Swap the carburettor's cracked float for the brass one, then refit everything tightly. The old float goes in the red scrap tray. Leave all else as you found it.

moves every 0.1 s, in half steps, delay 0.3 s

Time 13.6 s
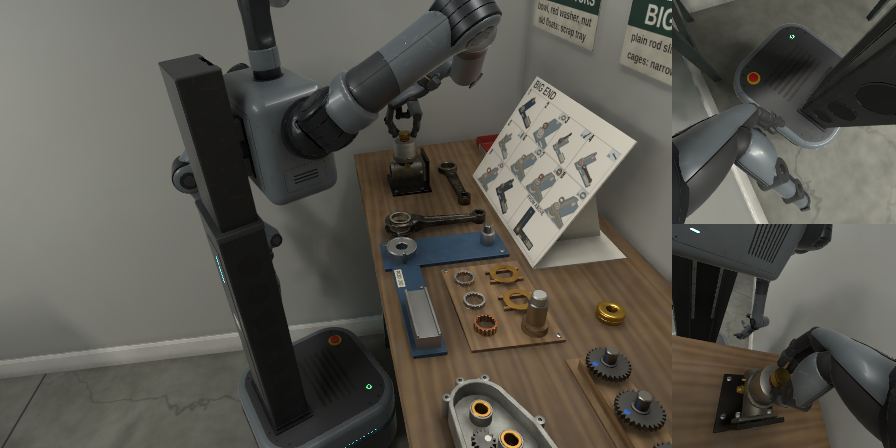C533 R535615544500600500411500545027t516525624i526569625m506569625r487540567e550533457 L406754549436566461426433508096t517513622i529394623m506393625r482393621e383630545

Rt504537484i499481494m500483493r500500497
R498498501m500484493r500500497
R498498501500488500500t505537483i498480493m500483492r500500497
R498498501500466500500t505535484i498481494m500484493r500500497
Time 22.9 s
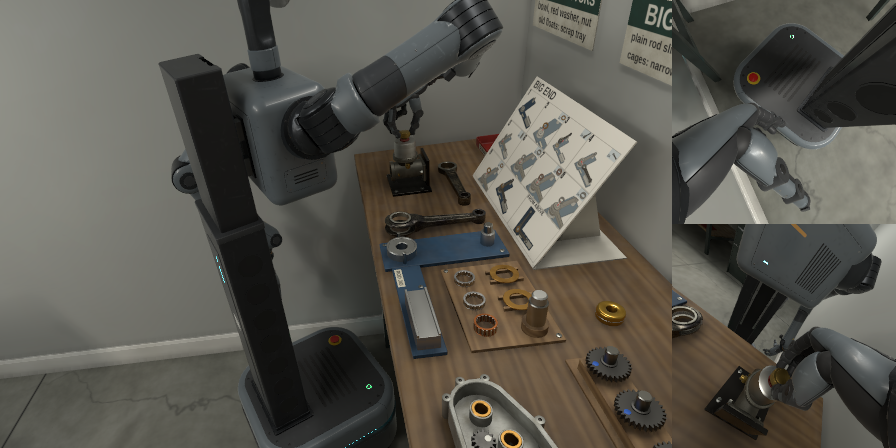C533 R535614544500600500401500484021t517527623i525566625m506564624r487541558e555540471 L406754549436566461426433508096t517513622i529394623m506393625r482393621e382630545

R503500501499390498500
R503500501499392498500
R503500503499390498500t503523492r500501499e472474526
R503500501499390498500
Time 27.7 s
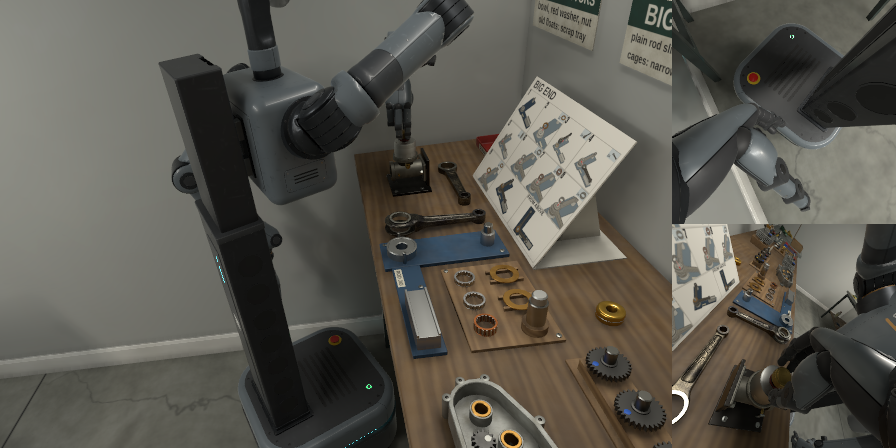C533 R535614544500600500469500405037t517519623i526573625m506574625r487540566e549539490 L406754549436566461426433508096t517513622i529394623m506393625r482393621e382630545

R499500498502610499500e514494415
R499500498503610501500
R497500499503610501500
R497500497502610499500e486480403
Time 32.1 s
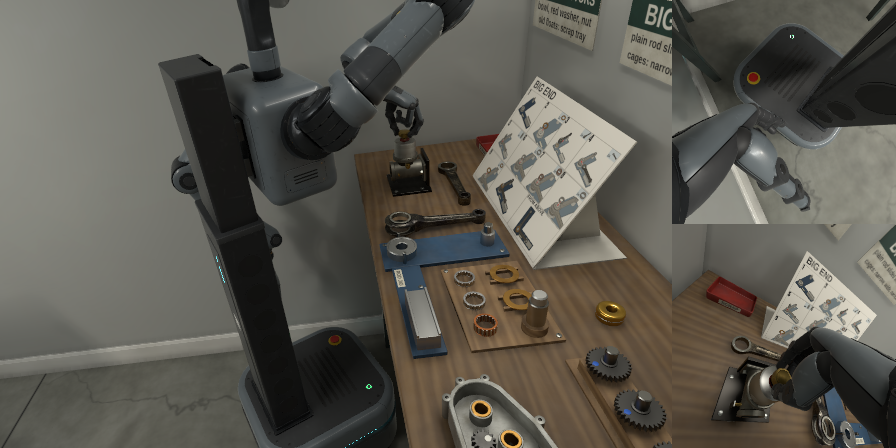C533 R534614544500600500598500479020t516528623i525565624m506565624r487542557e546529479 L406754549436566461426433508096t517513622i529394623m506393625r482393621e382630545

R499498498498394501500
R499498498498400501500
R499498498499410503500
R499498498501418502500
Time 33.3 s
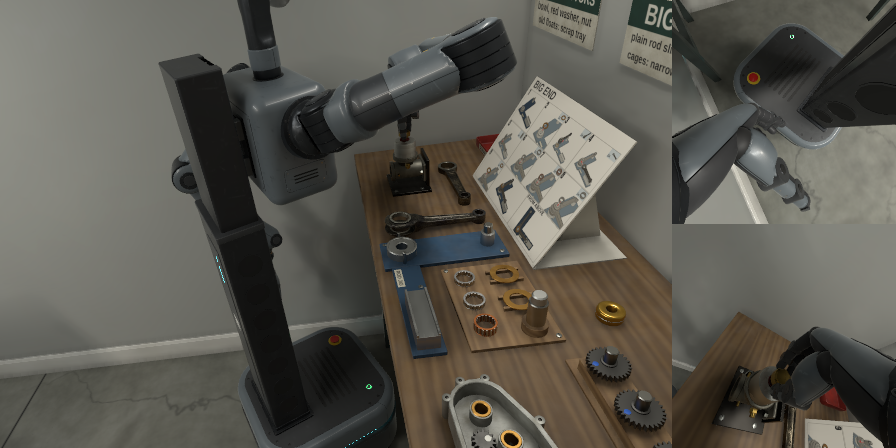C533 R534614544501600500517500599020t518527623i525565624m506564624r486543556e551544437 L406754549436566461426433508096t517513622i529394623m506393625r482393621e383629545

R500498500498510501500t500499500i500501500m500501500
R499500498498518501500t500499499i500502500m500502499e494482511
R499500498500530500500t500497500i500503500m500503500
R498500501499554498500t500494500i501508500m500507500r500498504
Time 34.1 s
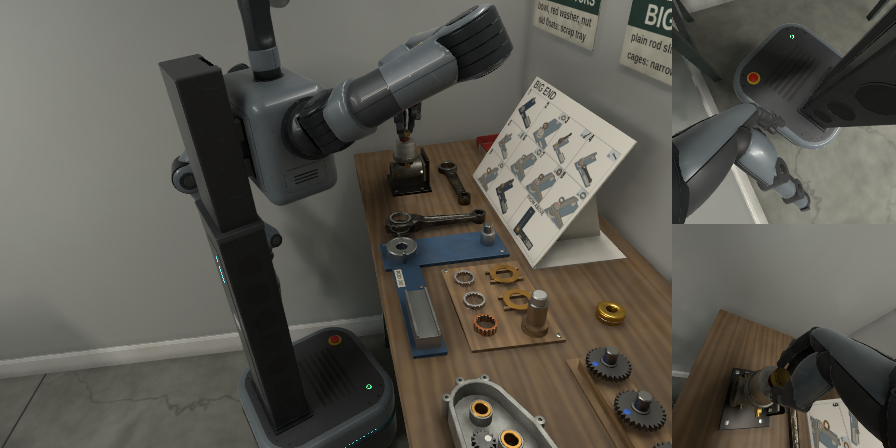C533 R534614543500600500544500590031t517522623i526570624m506569625r486543557e550539441 L406754549436566461426433508096t517513622i529394623m506393625r482393621e382630545

R500500500501610497500r500500503e481472621
R500500500499610498500
R501500502497612499500
R501502502498612501500t500501500e485510588
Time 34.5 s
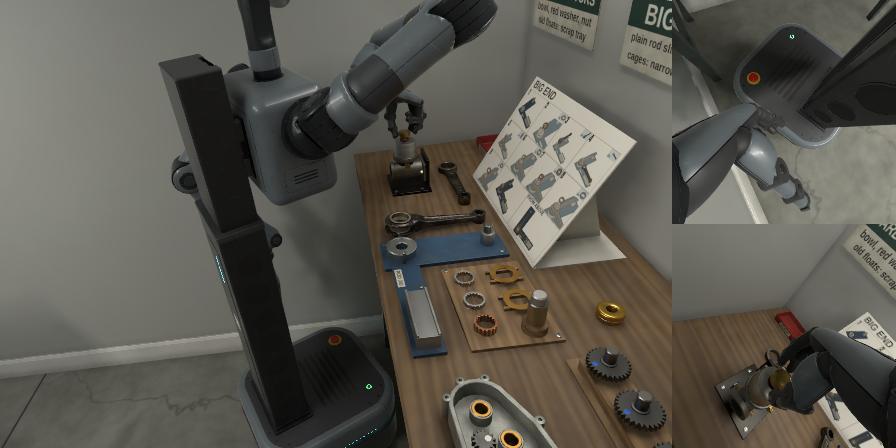C533 R534614544500600501593500537038t517519623i526574624m506574625r487540565e549530462 L406754549436566461426433508096t517513622i529394623m506393625r482393621e382630545

R500502500500610500500
R500500500499610498500
R502502499500610500500
R502502499500610500500e509528522
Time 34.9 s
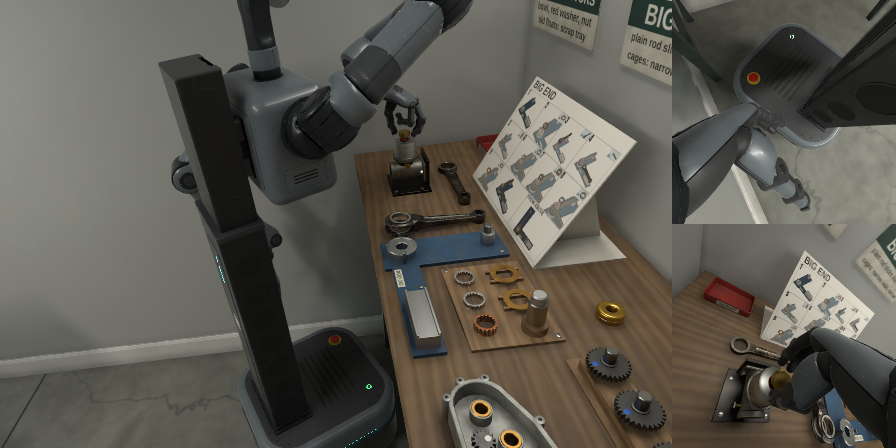C533 R535614544500600501590500457037t517519623i526574624m506574625r487540566e545529483 L406754549436566461426433508096t517513622i529394623m506393625r482393621e382630545

R502502499500608500500
R500500500500608500500
R499500498500610500500
R501500497502610499500e524514463
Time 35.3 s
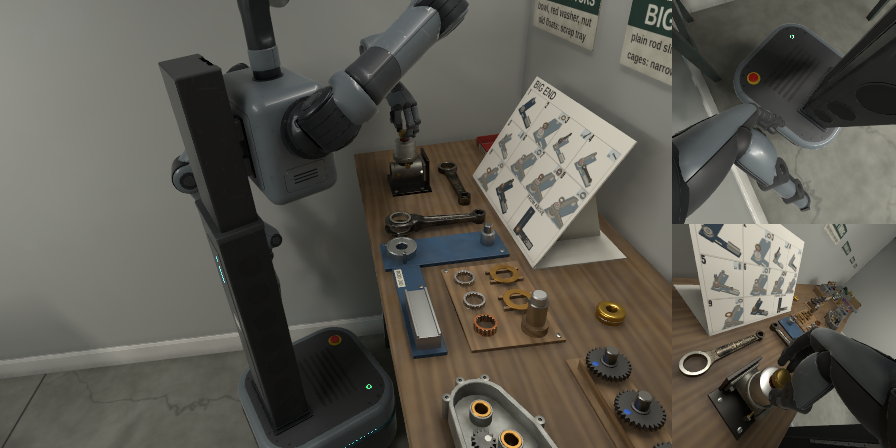C533 R535614544500600500530500405037t517520623i526574624m506574625r487540566e546535492 L406754549436566461426433508096t517513622i529394623m506393625r482393621e383630545

R501500497502610499500
R499500498502610499500
R499502498502608499500e518500426
R499502498502610499500
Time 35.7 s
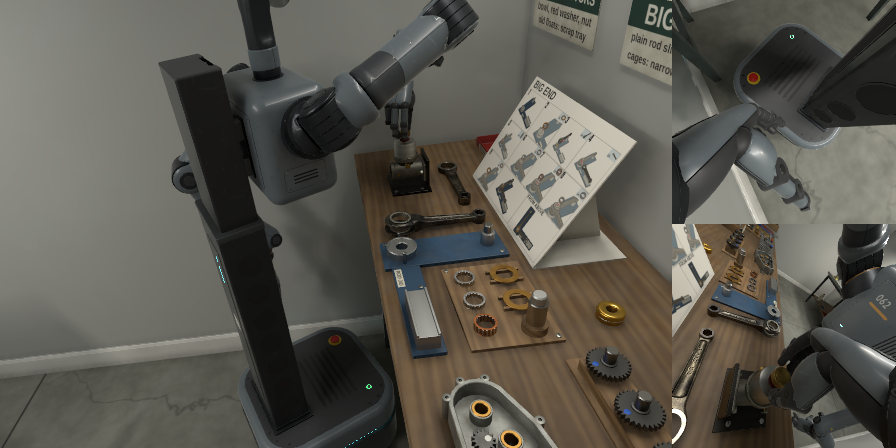C533 R535614544500600500451500413037t517520623i526574624m506574625r487540566e551540488 L406754549436566461426433508096t517513622i529394623m506393625r482393621e382630545

R497498499502610499500
R497498497502610499500e496484403
R497500497502610499500
R497500499504610499500
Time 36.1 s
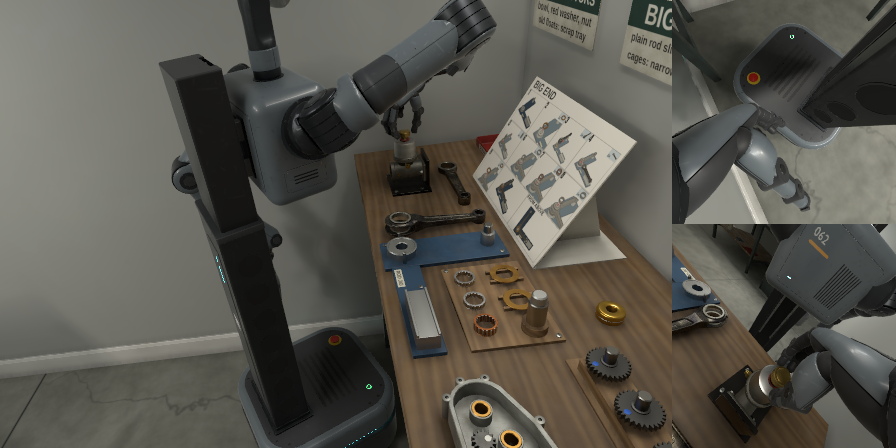C533 R535614544501600500403501477037t517520623i526574624m506574625r487540566e554540473 L406754549436566461426433508096t517513622i529394623m506393625r482393621e382630545

R497500499504610499500
R497498499504586499500e466468440
R496498500502542499500
hold
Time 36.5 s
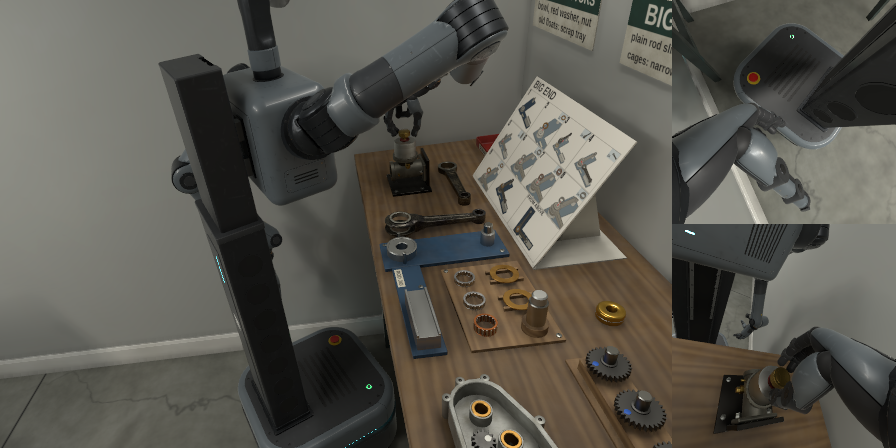C533 R535614544500600499417501555037t517520623i526574624m506574625r487540566e552537453 L406754549436566461426433508096t517513622i529394623m506393625r482393621e382630545

hold
hold
Rt500505500i500496500m500494500
Rt500510500i499490500m500490500
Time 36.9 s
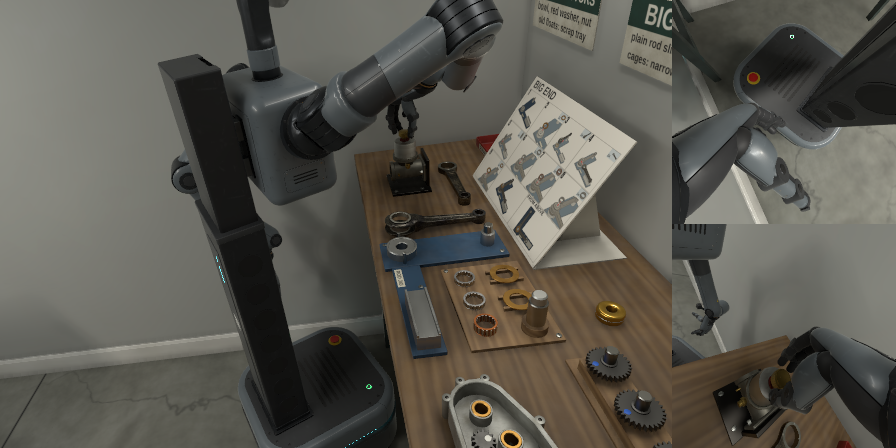C533 R534614544500600500445500583037t517520623i526573624m506574625r487540566e548532446 L406754549436566461426433508096t517513622i529394623m506393625r482393621e383630545

Rt500503500i500499500m500498499
Rt501510498i500497499m500497498r500500498
Rt502519495i500495498m500495497r500500497
Rt502524492i499490497m500491496
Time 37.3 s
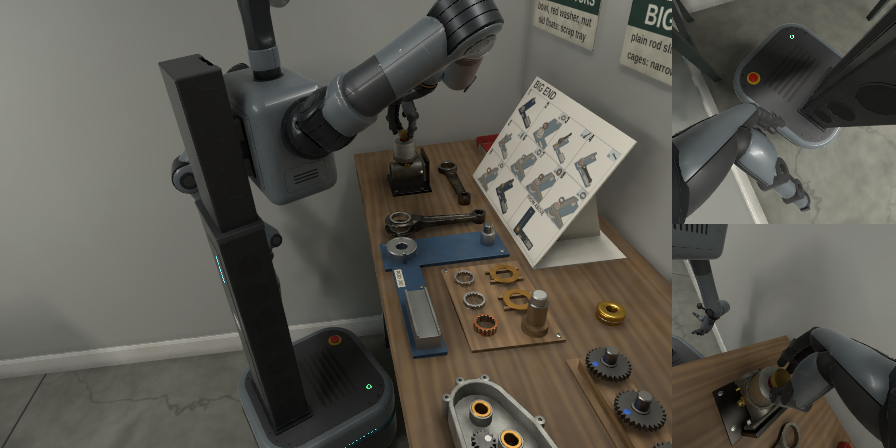C533 R534614544500600500444500583029t517524623i526570624m506569625r487540566e548532446 L406754549436566461426433508096t517513622i529394623m506393625r482393621e383630545

Rm500492497r500500497
Rt502523492i499490498m500490497r500500497
R497498503500488500500t503523493
R498498505500466500500r500500497
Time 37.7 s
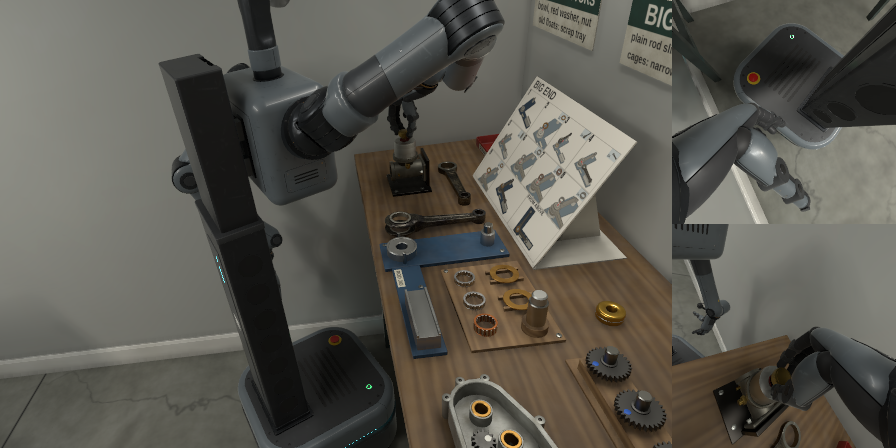C533 R535614544500600500444500583022t517528623i525567623m506566623r487541564e548532446 L406754549436566461426433508096t517513622i529394623m506393625r482393621e383630545

R500500504500438500500
R499500503500410500500t502524492r500501497
R499500503500394500500
R501500504498388501500e516518597
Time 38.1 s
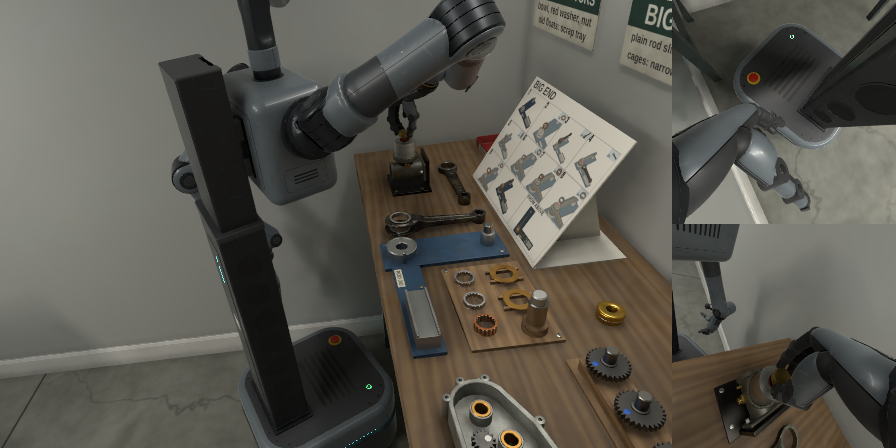C533 R535614544500600500435500576021t517527623i525566624m506565623r487541561e549534447 L406754549436566461426433508096t517513622i529394623m506393625r482393621e382630545

R501498502498390501500t501523492i499490497r500501498
R501498502498388501500
R501500502498390501500e490506590
R501498502500390500500
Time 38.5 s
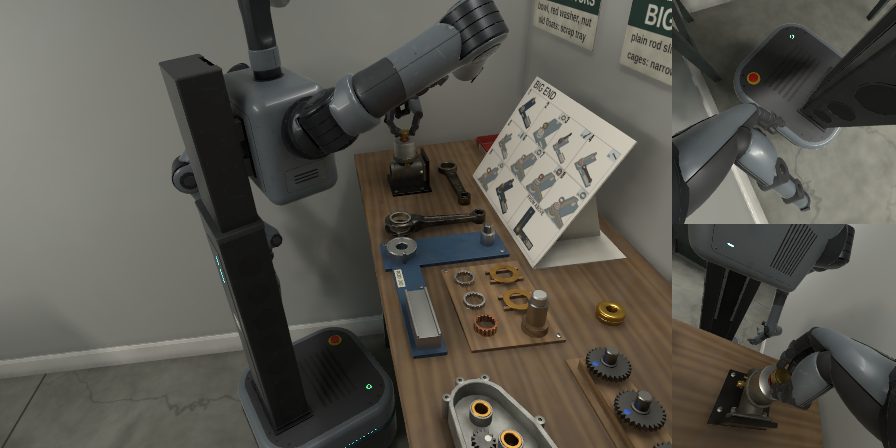C533 R535614544501600500401500514021t518528623i525567624m506565623r487541558e555539463 L406754549436566461426433508096t517513622i529394623m506393625r482393621e382630545

R501498502500388500500
R501498502498388501500e474490560
R503498501497390499500
R502498499499390498500
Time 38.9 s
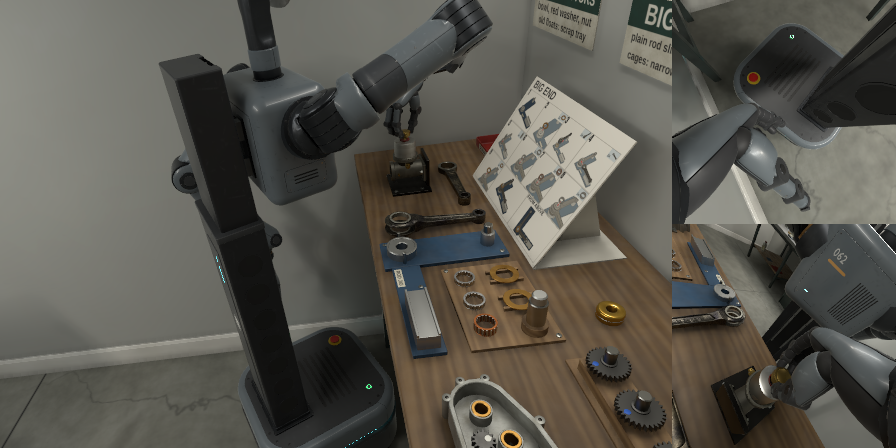C533 R535614544500600501422500438021t518529623i525567624m506566624r486542556e553541481 L406754549436566461426433508096t517513622i529394623m506393625r482393621e382630545

R500498500500390500500
R502498499500392500500e479468502
R502498499500392500500
R502498499500392500500
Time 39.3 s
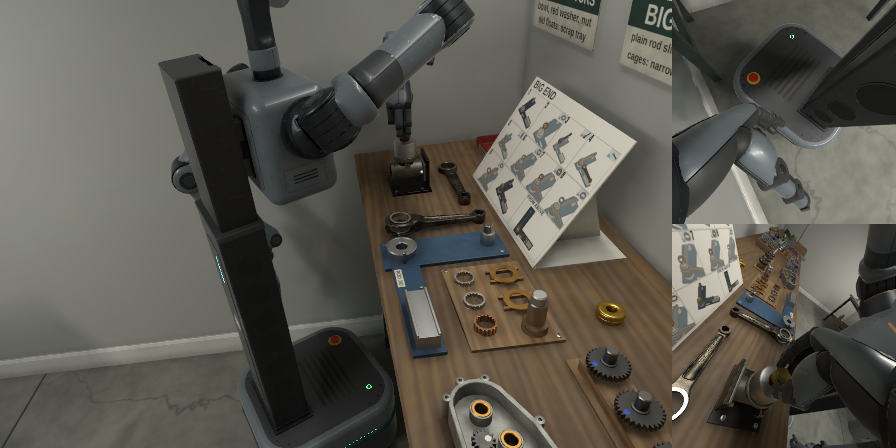C533 R534614544500600500493500400021t517529623i525567624m506566624r486542556e548539491 L406754549436566461426433508096t517513622i529394623m506393625r482393621e382630545

R504496499500390500500
R504498499500390500500e501474442
R504498499500390500500
R502496499500390500500
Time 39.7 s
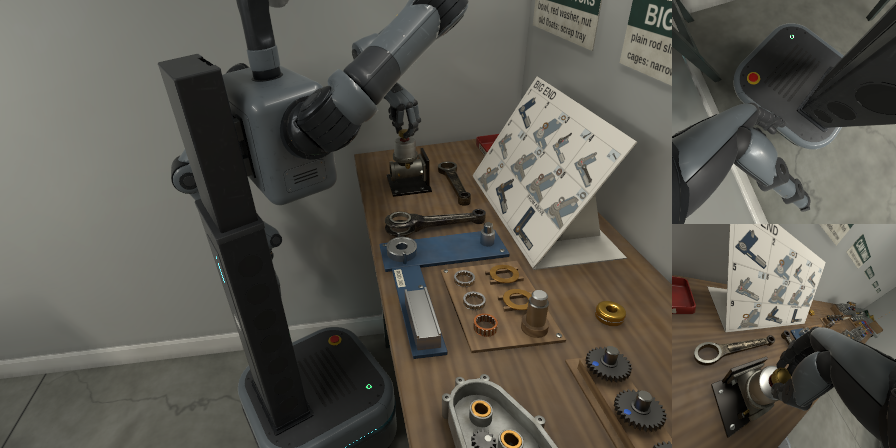C533 R534614544500600500567500426021t517529623i525567624m506566624r486542556e545533489 L406754549436566461426433508096t517513622i529394623m506393625r482393621e382630545

R504498499500390500500
R504498499501390502500e516514382
R502496499501392502500
R502498499501396502500
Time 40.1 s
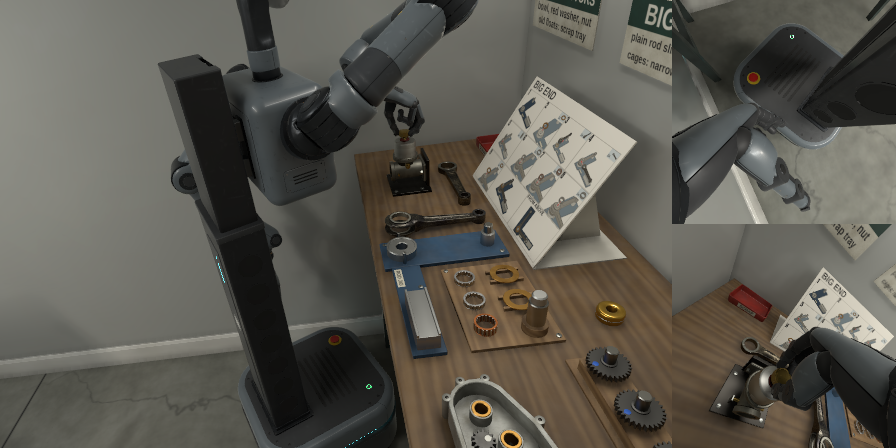C533 R534614544500600500600500499021t517528623i525566624m506565624r486542556e547529474 L406754549436566461426433508096t517513622i529394623m506393625r482393621e382630545

R502498499501402502500
R502498499501410502500
R500498500501418504500
R501498502501442504500e501530465
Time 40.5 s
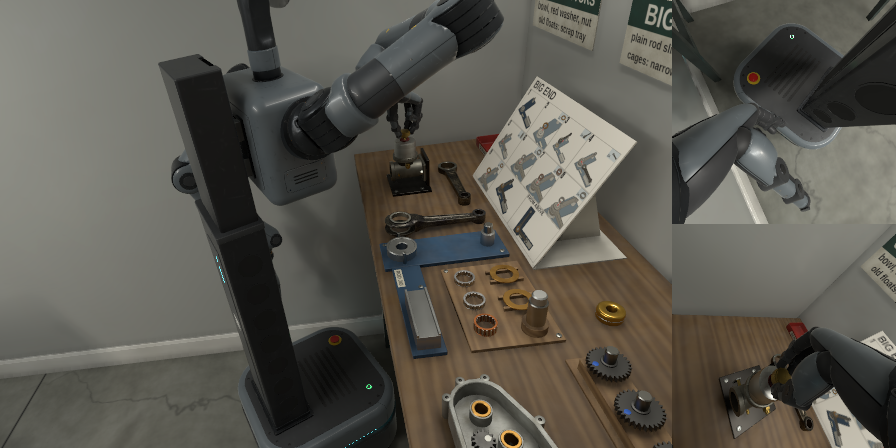C533 R534614544501600499570500571021t517528623i525566624m506565624r486542556e550535450 L406754549436566461426433508096t517513622i529394623m506393625r482393621e382630545

hold
R501498502501494502500
hold
hold
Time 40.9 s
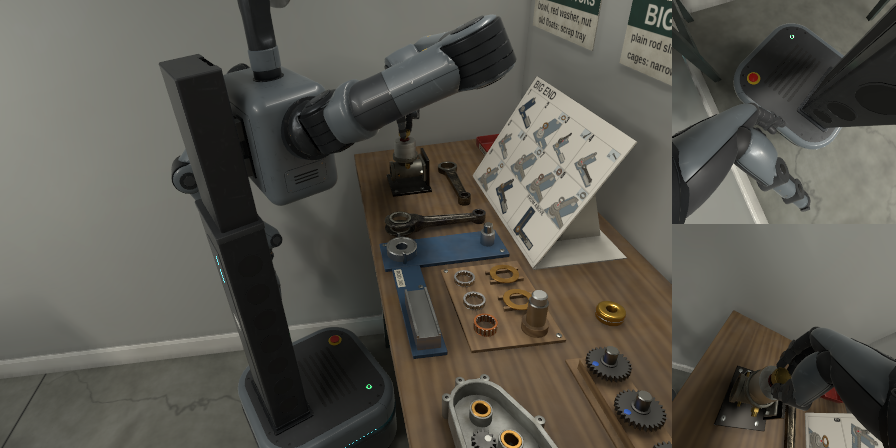C533 R534614543501600500520500598021t517528623i525566624m506565624r486542556e551543437 L406754549436566461426433508096t517513622i529394623m506393625r482393621e382630545

R501498502500502500500t501521493r500501500
R501498502500504500500t501510498i500495499m500495499
R501498502500506500500t500499500i500501500m500500501r500499500
R501498502500508500500m500501500r500499500
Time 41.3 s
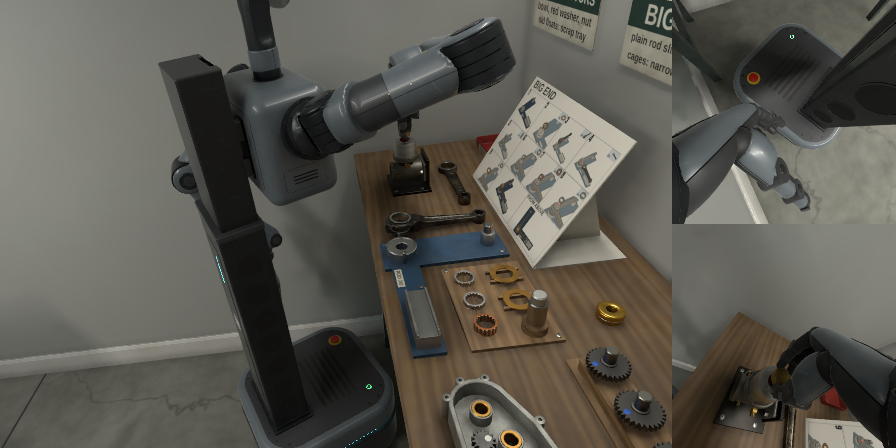C533 R534614543500600500517500599021t517528623i525566624m506565624r486542556e551544436 L406754549436566461426433508096t517513622i529394623m506393625r482393621e382630545

R500498500498510501500t500499500i500502500m500502500
R500500500498518501500t500499499i500502500m500503499
R500500500500530500500t500498500i500503500m500504500
R498500501500554500500t500495500i501505500m500505500r500499504
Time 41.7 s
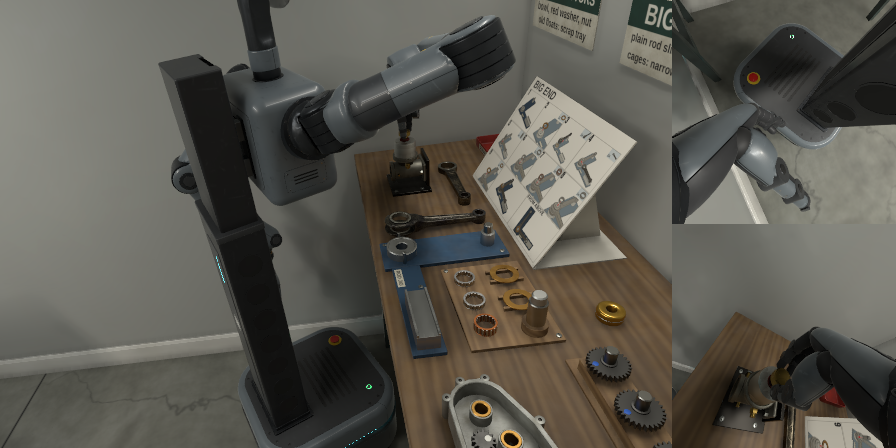C533 R535614544501600501520499598025t517525623i525567624m506566624r487542556e550543437 L406754549436566461426433508096t517513622i529394623m506393625r482393621e382630545

R498500501500576500500i500504500r500499505
R501498502499594498500m500503500r500499505e495448586
R501498504499604498500r500499506
R501500504501610497500r500499505
